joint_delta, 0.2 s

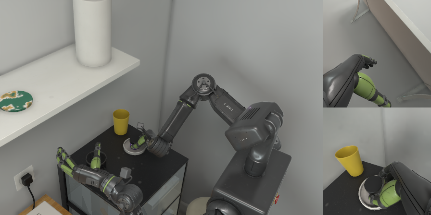R joints 110 15 -126 109 -120 94 15, 538 -131 912, 68 7 -73, 11 -99 0, 24, tips 15 20 124, 15 72 125, 7 45 62, -10 42 56, -22 42 51. L joints 29 21 3 136 10 -65 107, 512 244 1186, 79 -59 17, -59 -80 -7, 96, tips 15 12 123, 21 -106 124, 4 -106 125, -13 -107 122, -28 -104 102. Torso joints 351. Camera -73 860 2011, 36 -71 -61, -85 -51 9

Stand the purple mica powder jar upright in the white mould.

R492498496497495499504485t501518496i502483496m500500500r500500501l500500500 L500500500499500501500500
